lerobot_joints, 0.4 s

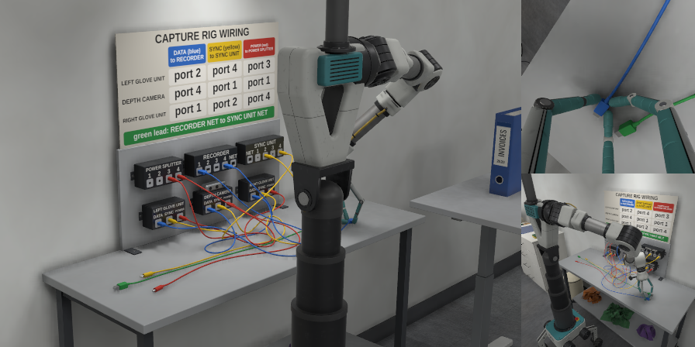R joints 60 78 -110 106 51 -60 28, 358 -567 9, -4 -30 -95, 94 31 -14, 17, tips 0 -19 199, 8 4 195, -14 8 199. Torso joints 486. Base. Camera -1193 1428 843, 68 -69 -26, -71 -70 1
{"j1.pos": 60.2, "j2.pos": 77.6, "j3.pos": -109.5, "j4.pos": 105.9, "j5.pos": 51.1, "j6.pos": -60.5, "j7.pos": 28.4, "grip.pos": 10, "thumb_x.pos": 0.0, "thumb_y.pos": -19.5, "thumb_z.pos": 199.4, "index_x.pos": 7.9, "index_y.pos": 3.6, "index_z.pos": 195.0, "middle_x.pos": -14.1, "middle_y.pos": 8.5, "middle_z.pos": 198.9, "t1.pos": 486.4, "forward.pos": 0.0, "left.pos": 0.0, "turn_left.pos": 0.0}

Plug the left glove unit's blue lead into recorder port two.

{"j1.pos": 59.7, "j2.pos": 77.0, "j3.pos": -109.9, "j4.pos": 104.8, "j5.pos": 51.6, "j6.pos": -60.0, "j7.pos": 28.1, "grip.pos": 3, "thumb_x.pos": 0.0, "thumb_y.pos": 2.3, "thumb_z.pos": 192.0, "index_x.pos": -10.0, "index_y.pos": -5.4, "index_z.pos": 188.9, "middle_x.pos": 12.2, "middle_y.pos": -7.1, "middle_z.pos": 187.6, "t1.pos": 486.1, "forward.pos": 0.0, "left.pos": 0.0, "turn_left.pos": 0.0}
